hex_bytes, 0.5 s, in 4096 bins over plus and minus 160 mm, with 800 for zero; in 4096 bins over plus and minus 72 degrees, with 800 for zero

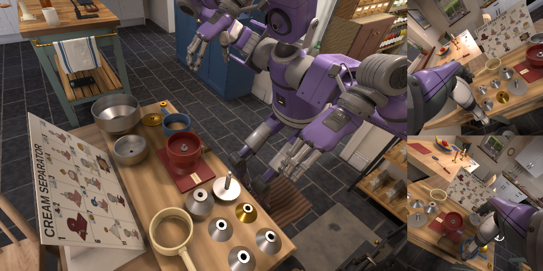R 34 296 629, 0 100 0, -84 0 -54, 96, tips 15 -12 123, 21 106 124, 4 106 125, -13 107 122. L 238 375 332, -4 100 5, 81 0 59, 96, tips 15 12 123, 21 -106 124, 4 -106 125, -13 -107 122. Base. Camera 667, 3 69 73, 100 -4 0

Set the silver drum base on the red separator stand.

8008008008008008000008008008008008008008008008008008008007DD6D08D47E28C479A000800800800800800800800800800800800800800800800
